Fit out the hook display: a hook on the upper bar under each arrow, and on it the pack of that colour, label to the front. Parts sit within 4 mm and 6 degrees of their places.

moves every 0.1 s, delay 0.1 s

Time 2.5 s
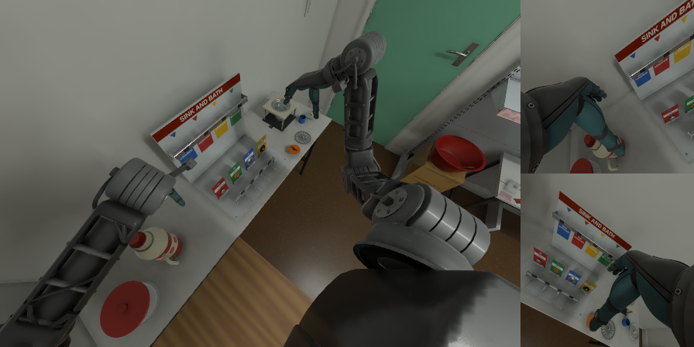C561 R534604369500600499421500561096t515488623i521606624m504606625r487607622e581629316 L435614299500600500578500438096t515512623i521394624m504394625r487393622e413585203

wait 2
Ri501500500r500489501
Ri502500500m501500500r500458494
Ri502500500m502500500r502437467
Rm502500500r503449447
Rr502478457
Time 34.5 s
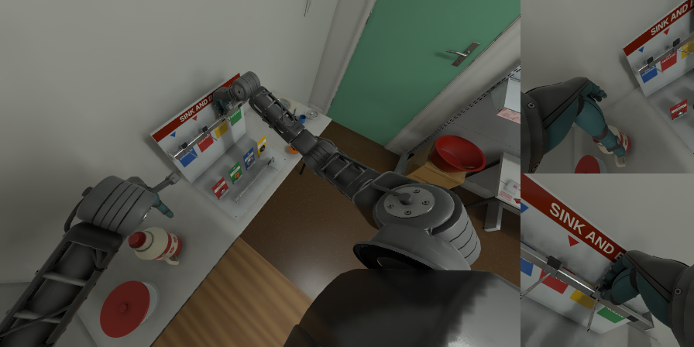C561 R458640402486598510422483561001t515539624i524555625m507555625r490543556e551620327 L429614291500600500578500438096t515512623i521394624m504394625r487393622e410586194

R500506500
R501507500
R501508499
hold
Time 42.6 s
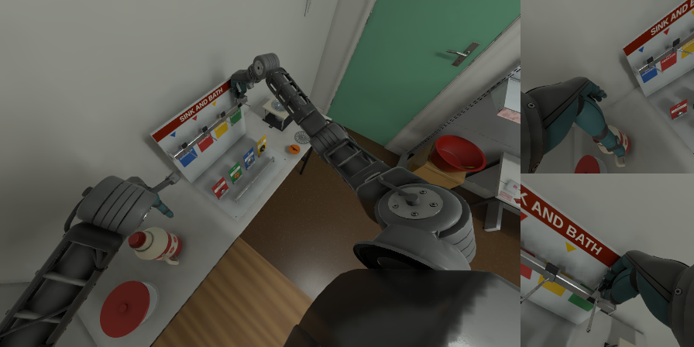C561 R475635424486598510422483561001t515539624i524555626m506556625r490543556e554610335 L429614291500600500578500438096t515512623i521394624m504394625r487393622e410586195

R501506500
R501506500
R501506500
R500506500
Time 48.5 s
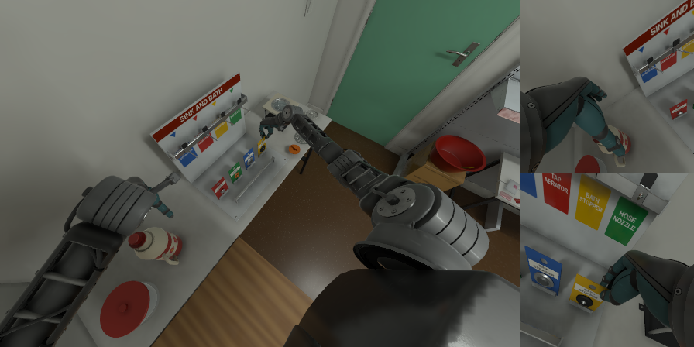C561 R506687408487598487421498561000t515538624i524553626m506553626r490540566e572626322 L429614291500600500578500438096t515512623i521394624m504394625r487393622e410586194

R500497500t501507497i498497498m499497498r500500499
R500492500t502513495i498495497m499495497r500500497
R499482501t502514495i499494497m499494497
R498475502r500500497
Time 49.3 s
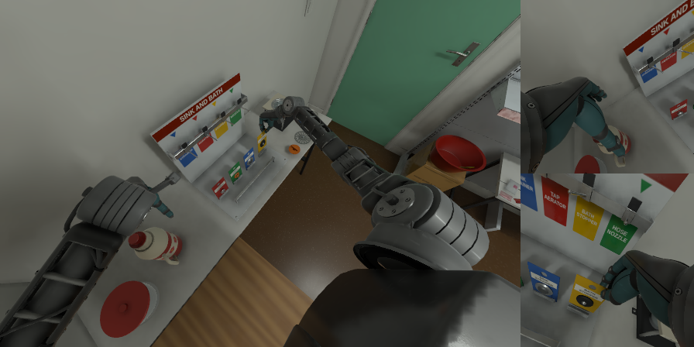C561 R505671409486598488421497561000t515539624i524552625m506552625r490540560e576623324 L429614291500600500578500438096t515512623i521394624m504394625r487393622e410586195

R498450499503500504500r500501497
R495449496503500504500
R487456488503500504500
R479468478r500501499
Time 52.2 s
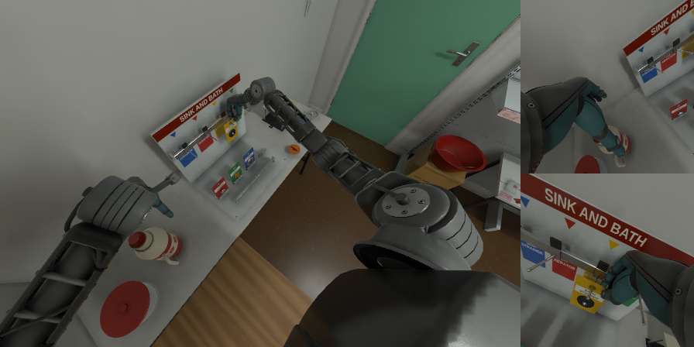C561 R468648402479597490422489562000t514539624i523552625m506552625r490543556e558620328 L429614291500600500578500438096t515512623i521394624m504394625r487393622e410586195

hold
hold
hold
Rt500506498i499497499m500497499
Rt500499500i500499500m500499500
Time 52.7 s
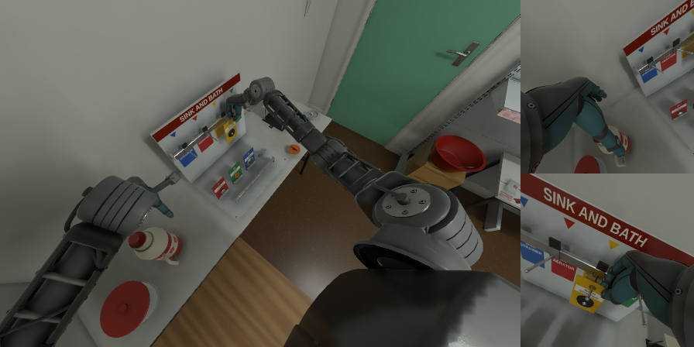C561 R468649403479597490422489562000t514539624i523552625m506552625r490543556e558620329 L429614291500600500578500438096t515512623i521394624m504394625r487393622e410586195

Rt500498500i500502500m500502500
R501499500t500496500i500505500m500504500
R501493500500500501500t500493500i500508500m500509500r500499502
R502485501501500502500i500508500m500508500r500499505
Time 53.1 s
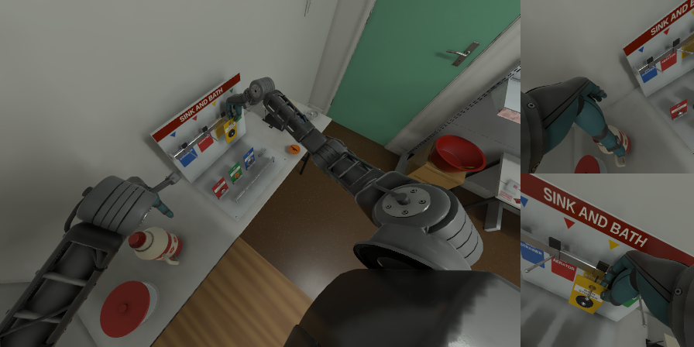C561 R469648402479597490422489562004t514536624i523556625m506555625r490543556e558620329 L429614291500600500578500438096t515512623i521394624m504394625r487393622e410586194

R504478502502500503500t501497500r500499505
R508477500503500503500i500502500r500499506
R515484491501500501500r500499505
R523494482499500498500r500499504
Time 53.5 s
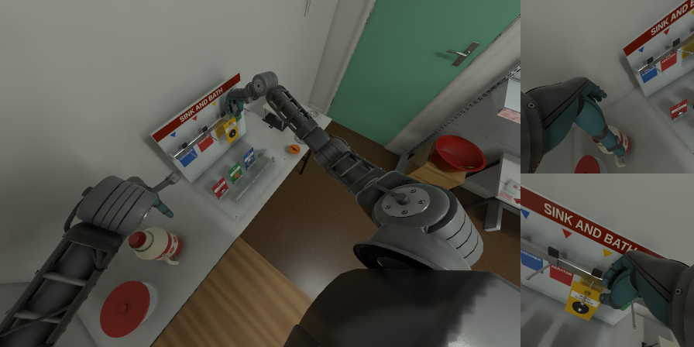C561 R472639402475597493422485561015t515532624i523562625m506562625r490541563e563620329 L429614291500600500578500438096t515512623i521394624m504394625r487393622e410586194

R532504474497500495500
R535513470497500494500r500500501e535510486
R530526473497500494500e530512482
R521539479498500495500
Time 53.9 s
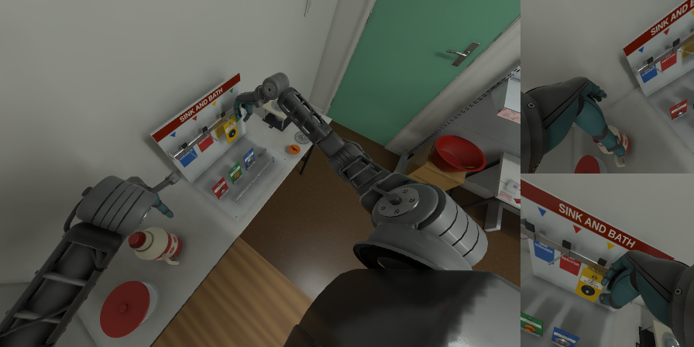C561 R484643392482598490422491562015t515532624i523562625m506562625r490540566e576624323 L429613291500600500578500438096t515512623i521394624m504394625r487393622e410586194

R512548487
R506551492499500497500
R503551496
R501547498
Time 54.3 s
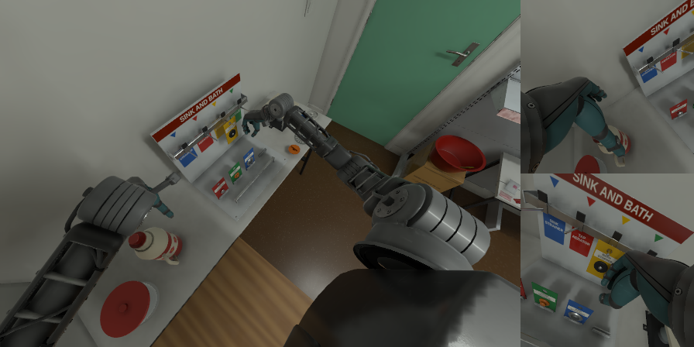C561 R489665387486598488422497562015t515532624i523562625m506562625r490540566e579629317 L429614291500600500578500438096t515512623i521394624m504394625r487393622e410586194

R501544498
R501540499
R501532500
R501524500
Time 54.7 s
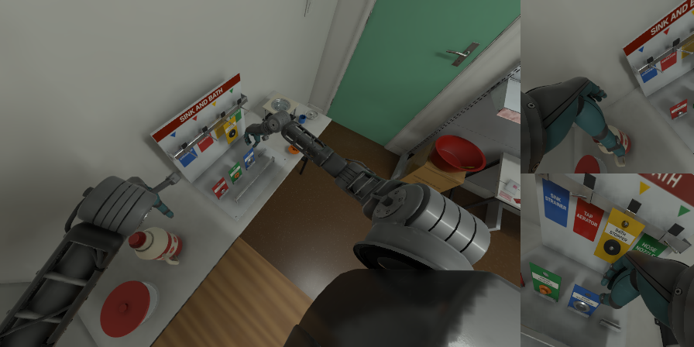C561 R489680386486598488422497562015t515532624i523562625m506562625r490540566e578632313 L429614291500600500578500438096t515512623i521394624m504394625r487393622e410586195

R500518500
R500515500
R500509500
R500503500
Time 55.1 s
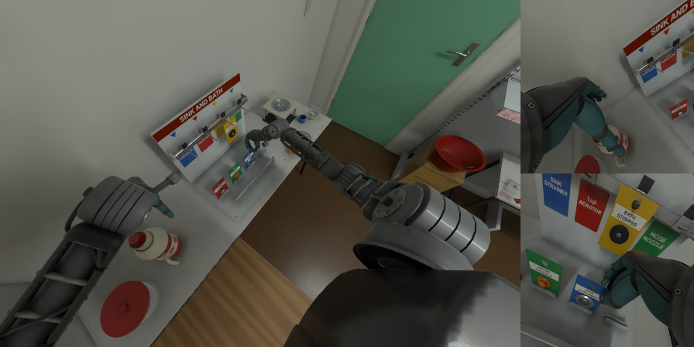C561 R489687386486598488422497562015t515532624i523562625m506562625r490540566e576634312 L429614291500600500578500438096t515512623i521394624m504394625r487393622e410586194

hold
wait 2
R499500501t500504500i500495500m500495500
R499501501
Ri500495500m500495500
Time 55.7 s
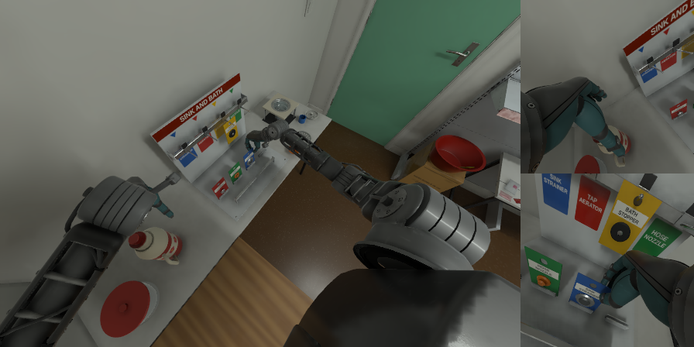C561 R489688386486598488422497562008t515535624i523558625m506558625r490540566e576634313 L429614291500600500578500438096t515512623i521394624m504394625r487393622e410586194

Rt500503500i500495500m500495500
Rt500503500i500495500m500495500
Rt500503501i500494500m500495500
Rt500504501m500496500
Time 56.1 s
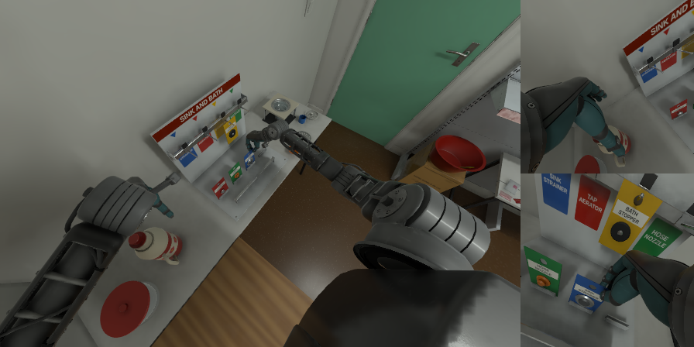C561 R489688386486598488422497562001t515537625i524553626m506553626r490540566e576634312 L429614291500600500578500438096t515512623i521394624m504394625r487393622e410586194

Rt500501499i500498499m500499499
R500496500t501507497i499497498m500497498r500500499
R500490500t501513494i498494497m500495496r500500497
R499481501t501514495m499494497
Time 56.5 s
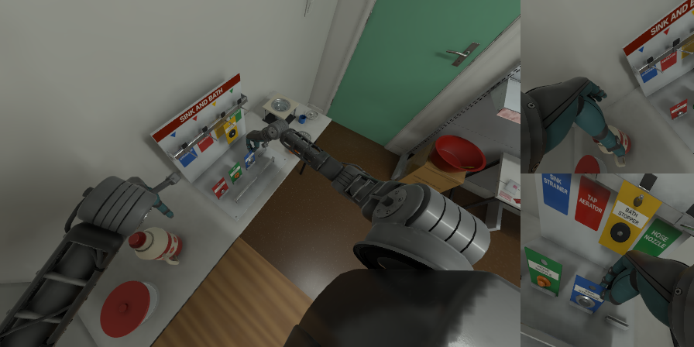C561 R489686386487598488422497562000t515539624i524552625m506552625r490541565e576633313 L429614291500600500578500438096t515512623i521394624m504394625r487393622e410586194

R498474502i498493497m499494497r500500497
R498470502r500500497
R498467502500500501500
R499460501501500502500r500500497
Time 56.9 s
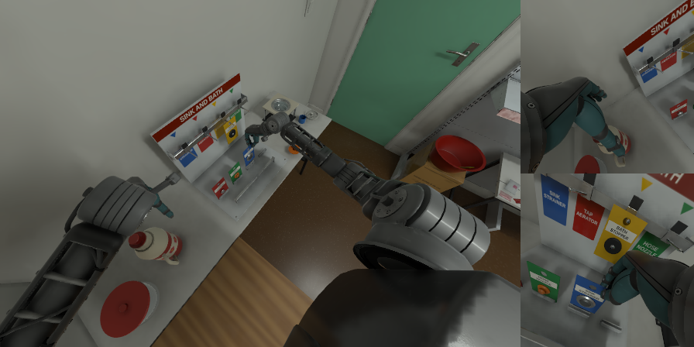C561 R488674387486598488422496562000t515539624i523552625m506552625r490541561e578631315 L429614291500600500578500438096t515512623i521394624m504394625r487393622e410586194

R499453500502500503500
R496449497503500504500r500501497
R491450492503499504500
R483459481
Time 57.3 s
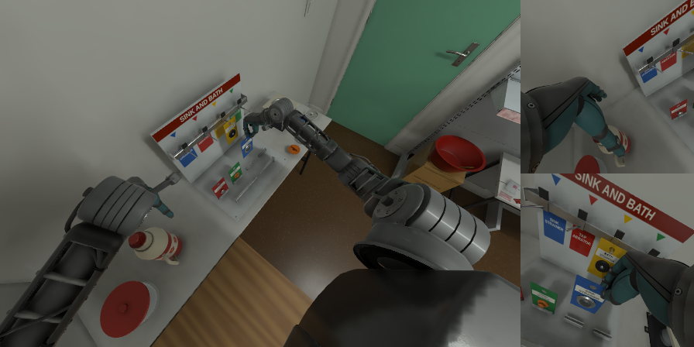C561 R485652385481598493422489561000t515539624i523552625m506552625r490541557e581628317 L429614291500600500578500438096t515512623i521394624m504394625r487393622e410586194

R475471470501500502500r500501499
R468486461
R464496457e482513491
R463499457e478514490
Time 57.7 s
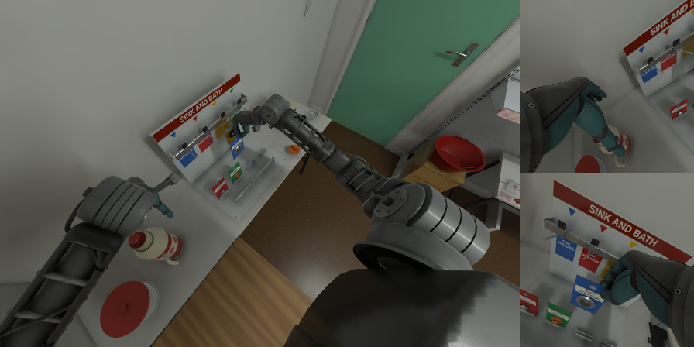C561 R474647371480598493422488562000t515539624i523552625m506552625r490542557e576631316 L429614291500600500578500438096t515512623i521394624m504394625r487393622e410586194

R463499457
R464500458
R463501460
R461500470
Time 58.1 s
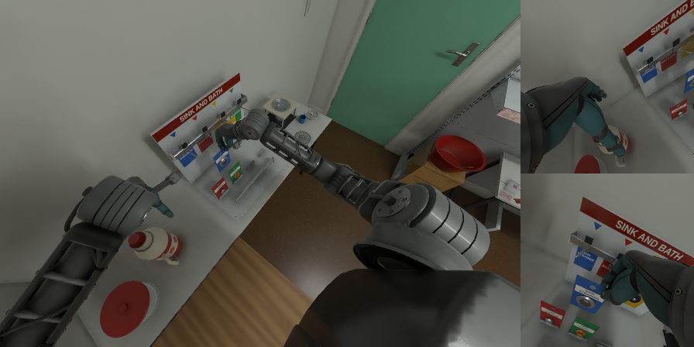C561 R459646354480598493422488562000t515539624i523552625m506552625r490542557e566635312 L429614291500600500578500438096t515512623i521394624m504394625r487393622e410586195

R460500482
R467500494
R476500501
R488500503
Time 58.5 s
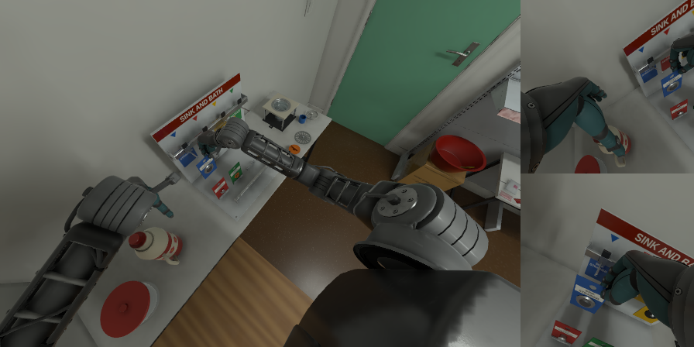C561 R446646350480598493422488562000t515539624i523552625m506552625r490542557e555635311 L430613290500600500578500438096t515512623i521394624m504394625r487393622e411586194

hold
hold
hold
R500500500
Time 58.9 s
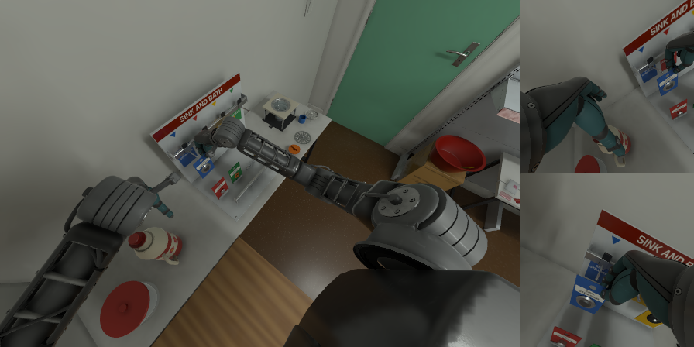C561 R444646350480598493422488561000t515539624i523552625m506552625r490542557e553635312 L429614291500600500578500438096t515512623i521394624m504394625r487393622e410586195

hold
hold
R498500502499500501500
R495500504498500501500
R492500506498501501500
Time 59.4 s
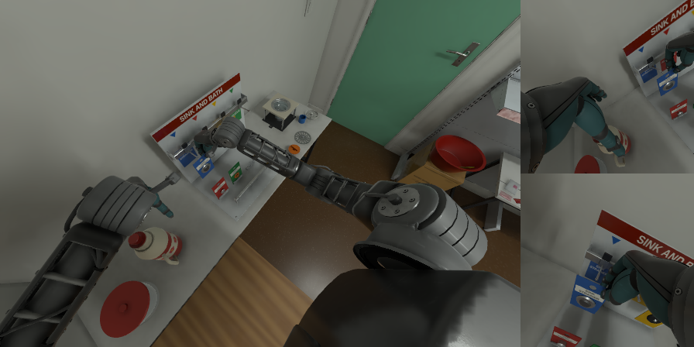C561 R444647351479598492422488562000t515539624i523552625m506552625r490542557e552635312 L429614291500600500578500438096t515512623i521394624m504394625r487393622e410586195

R491500507
R491501507499500501500
R491501507
R490501508
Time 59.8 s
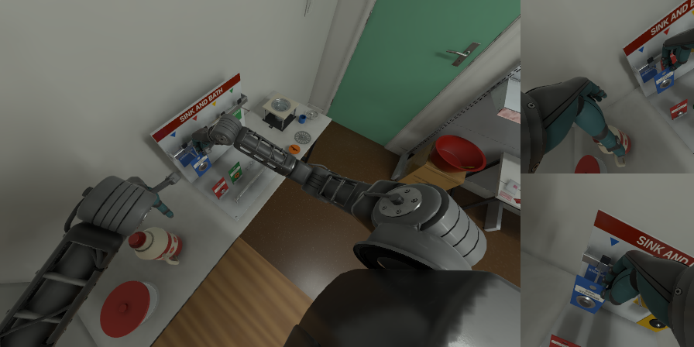C561 R440647354478597491423489562000t515539624i523552625m506552625r490542557e549634313 L429614291500600500578500438096t515512623i521394624m504394625r487393622e410586195

R489502508
R489503508
R490503508
R492503506
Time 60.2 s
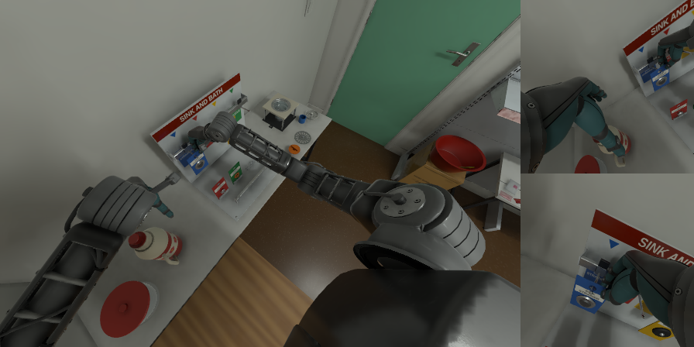C561 R436648357478597491422489562000t515539624i523552625m506552625r490542557e544632314 L429614291500600500578500438096t515512623i521394624m504394625r487393622e410586195

R494502504t502514495i499494498m500495498r500501499
R497502502
hold
R500500501
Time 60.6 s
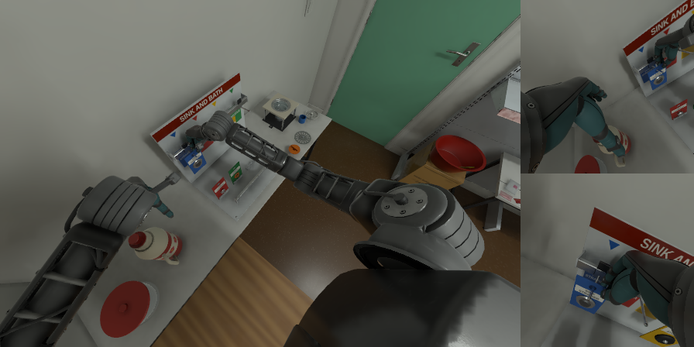C561 R434649358478597491422489562000t515539624i524552625m506552625r490543556e543632314 L429614291500600500578500438096t515512623i521394624m504394625r487393622e410586195

hold
hold
Rt501507498i499496499m500497499
Rt501500500i500499500m500499500
Rt500498500i500502500m500502500
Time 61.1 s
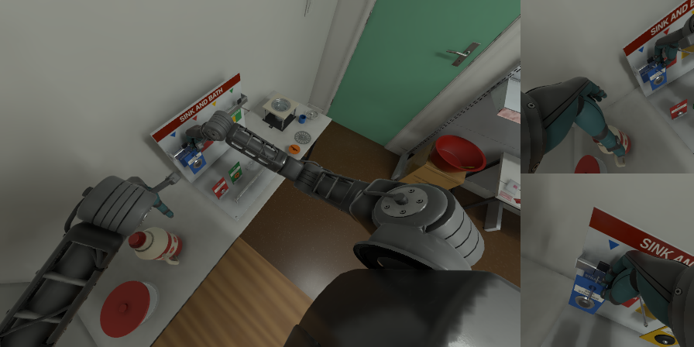C561 R434649358478597491423489562000t515539624i524552626m507552625r490543556e543632314 L429614291500600500578500438096t515512623i521394624m504394625r487393622e410586194

R500499500t500496500i500505500m500504500
R501493500501500501500t500493500i500510500m500510500r500499502
R502485501502500502500i500509500r500499505
R505479501502500503500t500497500i500505500m500505500r500499505
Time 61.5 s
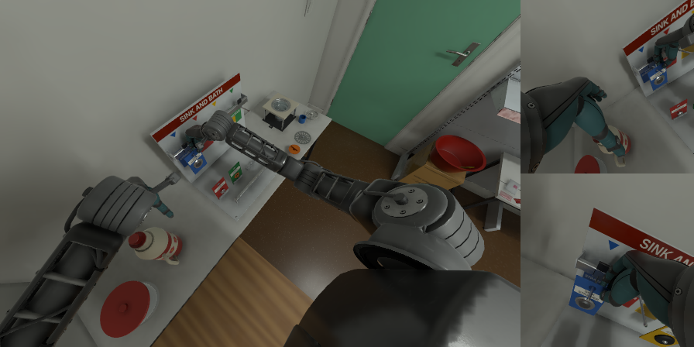C561 R434646358477597492423487562014t516532624i524561626m507561625r490542558e543631314 L429614291500600500578500438096t515512623i521394624m504394625r487393622e410586195

R508477498502500503500r500499505
R515484490500500500500r500499505
R524494482499500497500r500499504
R532505474497500495500r500499503
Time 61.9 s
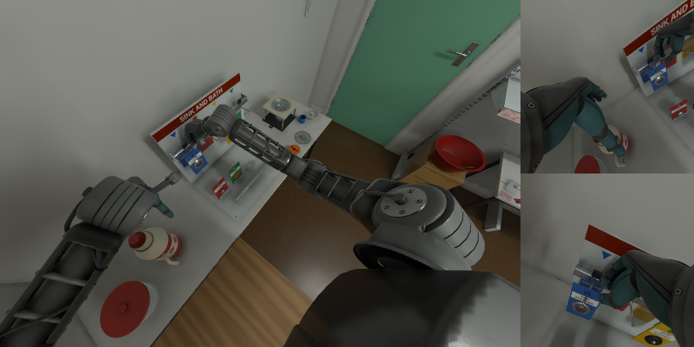C561 R438639356476597493423485562015t516532624i524562626m507562626r490541564e548632315 L429614291500600500578500438096t515512623i521394624m504394625r487393622e410586194

R535513471497499494500
R530527474497499494500
R521539480498500495500
R512548487498500496500
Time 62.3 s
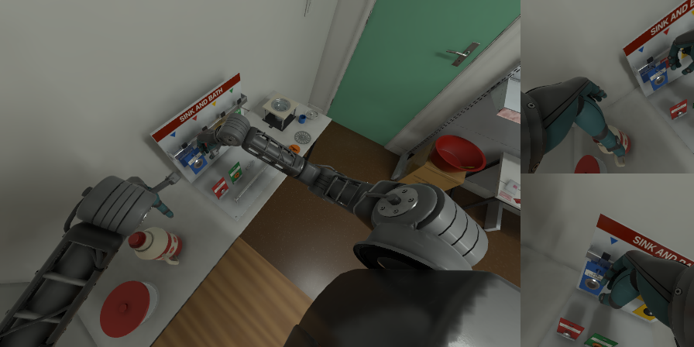C561 R451647345483598489422493562015t516532624i524562626m507562626r490540566e560637310 L429614291500600500578500438096t515512623i521394624m504394625r487393622e410586194

R507551492499499497500
R503550496
R502547497500500499500
R501544498
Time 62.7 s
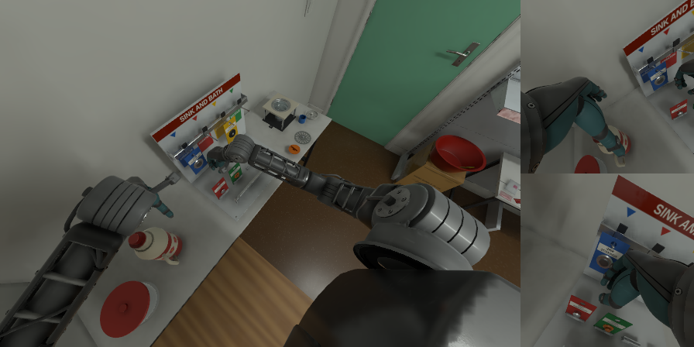C561 R455669342486598488421496562015t516532624i524562626m507562626r490540566e565640304 L429614291500600500578500438096t515512623i521394624m504394625r487393622e410586194

R501541499
R501532500
R501524500
R500518501
